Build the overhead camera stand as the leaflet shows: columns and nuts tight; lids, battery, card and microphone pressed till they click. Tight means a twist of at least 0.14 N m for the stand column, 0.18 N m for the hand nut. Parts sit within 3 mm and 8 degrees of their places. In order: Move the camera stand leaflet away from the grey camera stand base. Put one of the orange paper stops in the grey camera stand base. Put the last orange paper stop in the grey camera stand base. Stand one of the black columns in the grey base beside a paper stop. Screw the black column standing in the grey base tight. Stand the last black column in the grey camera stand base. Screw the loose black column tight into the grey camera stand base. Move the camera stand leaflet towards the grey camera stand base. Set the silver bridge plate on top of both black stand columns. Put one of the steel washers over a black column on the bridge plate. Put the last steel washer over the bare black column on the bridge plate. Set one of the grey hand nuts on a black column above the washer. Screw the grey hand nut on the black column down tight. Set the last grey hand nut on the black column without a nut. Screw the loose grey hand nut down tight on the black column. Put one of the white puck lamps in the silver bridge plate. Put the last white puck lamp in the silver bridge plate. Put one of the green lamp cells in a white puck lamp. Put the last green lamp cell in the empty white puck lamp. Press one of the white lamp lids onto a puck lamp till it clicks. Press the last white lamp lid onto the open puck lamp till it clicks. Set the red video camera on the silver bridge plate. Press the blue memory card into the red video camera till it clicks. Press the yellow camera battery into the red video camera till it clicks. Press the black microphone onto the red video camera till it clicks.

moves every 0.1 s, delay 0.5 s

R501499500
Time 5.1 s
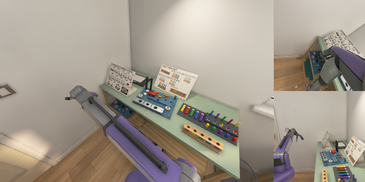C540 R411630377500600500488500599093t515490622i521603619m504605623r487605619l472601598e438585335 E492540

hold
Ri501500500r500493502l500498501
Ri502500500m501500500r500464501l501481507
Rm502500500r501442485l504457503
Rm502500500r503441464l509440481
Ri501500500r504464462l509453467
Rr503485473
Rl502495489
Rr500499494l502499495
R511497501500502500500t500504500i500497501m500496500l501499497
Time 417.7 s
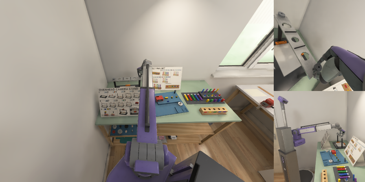C544 R507652474500600500452500588007t515527621i515564622m507532570r492528565l483531556e521604427 E451544

hold
hold
Rt501510498i501490498
Rt500504499i500496499r500500499l500500501
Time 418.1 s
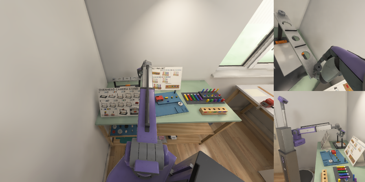C544 R507654474500600500452500588007t515527621i515564622m507532570r492528565l483531556e521606427 E451544

Rt500499500i500501500r500499500l501500500
Rr499500500l501500500
Rt500499500i500501500r500501500l501500500
Rt500499500r500501500l499500500
Rt500498500i500503500l499500500
Rt500496500i500504500r500500499
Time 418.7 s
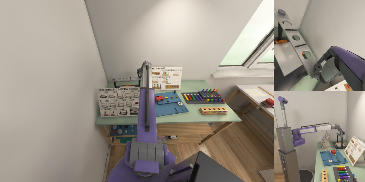C544 R507655474500600500452500588008t515526622i515565622m507532570r492528565l483531557e521607427 E451544

Rm500500501r500499500l501500501
Ri500504500m500500503r500500505l501500505
Ri499504500m499502511r500499506l500500509
R502499499i499504500m500501508r499502508l500500506
R503499499m500501508r499502506l499501508
R503499499m500501506r499502505
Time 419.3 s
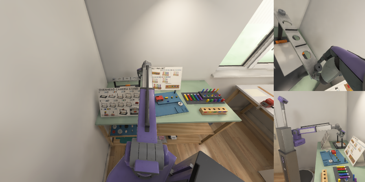C544 R507655474500600500452500588013t515523622i515568622m507532570r492529565l482531556e521607427 E451544

Ri500501500r500501503l500501505
Rr500501502
Rm500501502l500501502
Rm500501502l500501502
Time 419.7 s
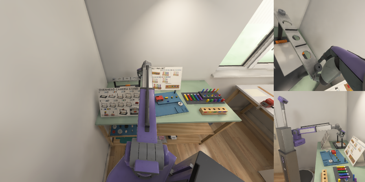C544 R507655474500600500452500588018t515520622i515573622m507533578r492529572l483531563e521607427 E451544

Rt500503500i500499500m500502502
Rt500505500i500497500
hold
Rt500504500
Rt500503500i500498500
Rt500503500
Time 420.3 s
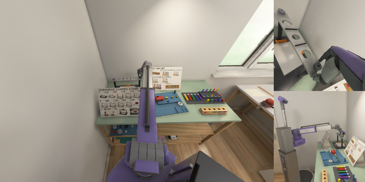C544 R508655474500600500452500588020t515520622i515575622m507535585r491531578l482532570e522607427 E451544

Rt500503500i500498500
Rt500499500
hold
hold
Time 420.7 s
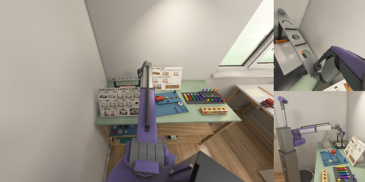C544 R508655474500600500452500588013t515526622i515572622m507536586r491531578l482532570e522607427 E451544

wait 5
Rt500501500i500503501
Rt501506499i501498500m500500499r500499498l501500499
Rt500502500i500501500m499500500r500500499l500500501
Rt500499500i500497500
Ri500497500m500500501
Ri500496500
Ri500495499
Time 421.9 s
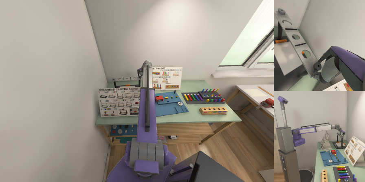C544 R508655474500600500452500588013t515526622i515572623m507536586r491531578l482532570e522607427 E451544

Ri500495499
Rt500503500i500497500
Rt501508498i501493499m500499497r500499497l501500498
Rt501513497i502487498m500498496r500499496l502499496
Rt501513496i502486497m500498496r500499496
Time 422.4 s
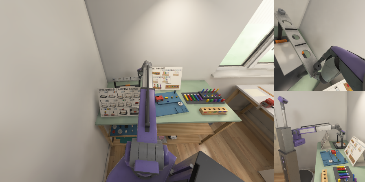C544 R508655474500600500452500588011t515526622i515568623m506536587r491532578l482532571e522607427 E451544

Rt501513496i502486497m500498496r500499496l502500496
Rt501514496i502485497m500498496r500499496l502500496
Rm500499496r500499496l501499496
Rm500499496r500499496l501499496
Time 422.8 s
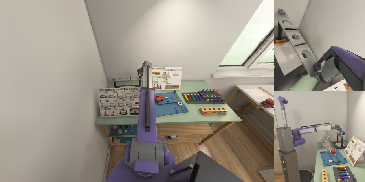C544 R508655474500600500452500588009t515527622i515566623m506536586r491531578l482532570e522607427 E451544

Ri502486497m500499496r500499496l501500496
Rm500499496r500499496
Rm500499496r500499496l500500498
Rm500500496r500500496l500500498
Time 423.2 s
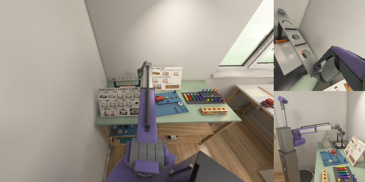C544 R508655474500600500452500588007t515528622i515565623m507533580r492530573l483531564e522607427 E451544

hold
hold
Rm500500497r500500497l500501500
hold
hold
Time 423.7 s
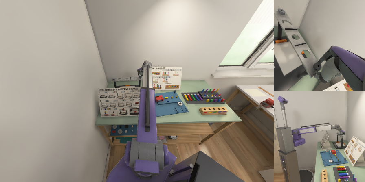C544 R508655474500600500452500588006t515527622i515565623m507532574r492528567l483530558e522607427 E451544

hold
Rt501509497i501491498m500500502r500500502l500500501
Rt500497500i500503501m500501504r500500503l500500503
Rt498495500i501504501m500501505r500501504l500500504
Rt493497500i506502501m500501504r500501504
Rt487501500i512498500m500501503r500501503l500500503
Rt485506500i514494499m500500503r500500503
Rt490508500i510492499m500500502l500500502
Rt499510500i503491499m500500502r500500502
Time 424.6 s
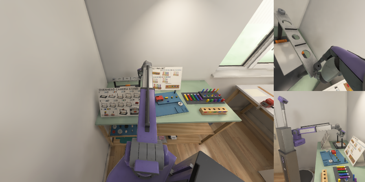C544 R508655474500600500452500588008t515527622i515566623m507532572r492528566l483531557e522607427 E451544

Rt507513499i495488497l500501502
Rt511514498i492485496m500501502r500501502
Rt512509499i493488497
Ri493489497
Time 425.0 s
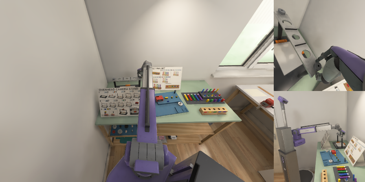C544 R508655474500600500452500588009t502526622i527566623m507534577r492530571l483531561e522607427 E451544

Rt513509498i493490497
Rt513510497i492489497
Rt514511496i493489496
Rt514512495i493488496l500500501
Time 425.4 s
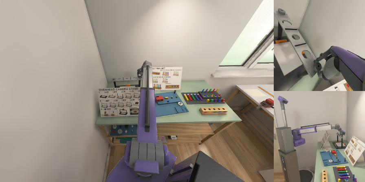C544 R507655474500600500452500588000t501534622i530558622m507534578r492530573l483532563e522607427 E451544

Rt513514495i494487496
Rt512515495m500500501
Ri498485496r500500501
Rt502499499i498500500
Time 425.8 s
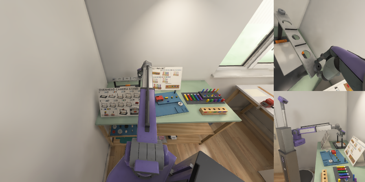C544 R507655474500600500452500588001t503531623i526560622m507534580r492530574l483532564e522607427 E451544

Rt500496499i499503500
Rt499495499i500504500
Rt496497500i504502501
Rt490501500i510499501
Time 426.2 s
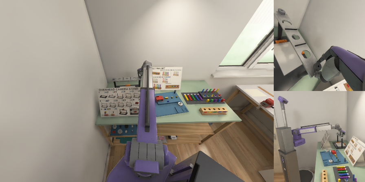C544 R507655474500600500452500588007t513528623i517565623m507534580r492530574l483532564e522607427 E451544

Rt485506500i514495500
Rt486508500i512492499
Rt494509500i505492499
Rt504511499i497489498
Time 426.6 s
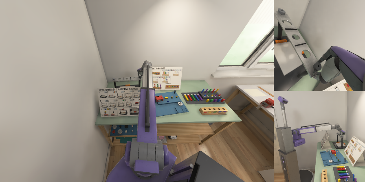C544 R508655474500600500452500588012t515524622i515568623m507534580r492530575l483532565e522607427 E451544

Rt511514498i493486496
Rt513509499i493488497
hold
Rt512509498i493489497
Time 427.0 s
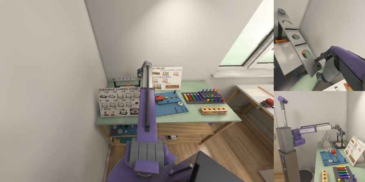C544 R508655474500600500452500588006t500528622i530564623m507534580r492530575l483532565e522607427 E451544

Rt512509497i493489497
Rt513510496i493488496
Rt514511496i493488496
Rt514512496i494487496
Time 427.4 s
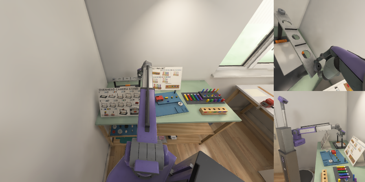C544 R508655474500600500452500588000t501534622i530559622m507535580r492530575l483532565e522607427 E451544

Rt512513495i495486496
Rt510515495i496485496
Rt503499499i496500499
Rt501497499i498502500
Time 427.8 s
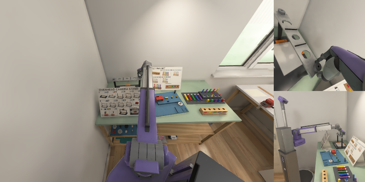C544 R507655474500600500452500588002t504531622i525562623m507534581r492530575l483532565e522607427 E451544

Rt500495499i500504500
Rt498497500i502502501
Rt493499500i508500501
Rt487504500i513496500
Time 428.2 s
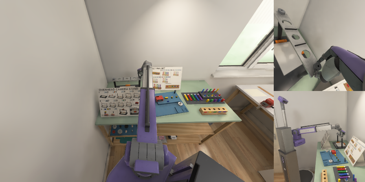C544 R508655474500600500452500588007t514528622i517565623m507534581r492530575l483532565e522607427 E451544

Rt485507500i514493499
Rt491508500i509492499
Rt500510499i500491498
Rt508513499i493487497
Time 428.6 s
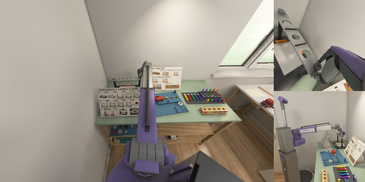C544 R508655474500600500452500588013t514524622i516569623m507534581r492530575l483532565e522607427 E451544

Rt511514498i491485496
Rt512509499i493488497
Ri494489497
Rt513509498i494489497
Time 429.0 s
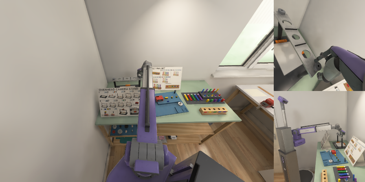C544 R508655474500600500452500588004t498529622i532562623m507534581r492530575l483532565e522607427 E451544

Rt513510497i493489497
Rt514511496i493489496
Rt515512495i494488496
Ri495487496
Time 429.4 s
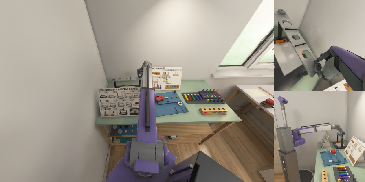C544 R507655474500600500452500588000t501534622i528559622m507535581r492530575l483532565e522607427 E451544

Rt512515495i496486496
hold
Rt502498500i497501500
Rt501495499i499504500
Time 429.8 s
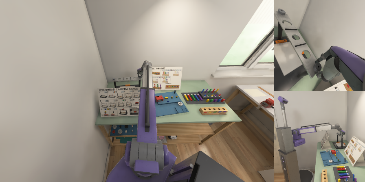C544 R507655474500600500452500588003t504530622i524562623m507534581r492530575l483532565e522607427 E451544

Rt499495499
Rt495497500i505501501
Rt488502500i511498500
Rt485506500i514494500
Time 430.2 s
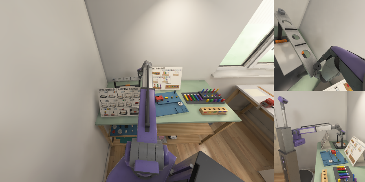C544 R508655474500600500452500588007t514528622i517565623m507534581r492530575l483532565e522607427 E451544

Rt488508500i512493499
Rt496509500i504492499
Rt506512499i496488497
Rt511514498i492485496
